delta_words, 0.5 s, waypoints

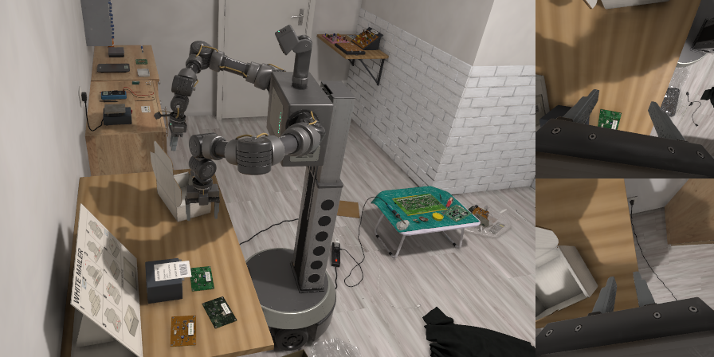R -348 992 1793, -16 99 -5, -32 0 95, 30. L -156 996 1302, 0 100 0, 97 0 22, 87. Base. Camera 1139, 4 53 85, 100 -8 0

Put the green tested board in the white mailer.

R left 8 down 2 near 8 tipnear 9 close 10 L right 2 down 8 near 28 B500500501
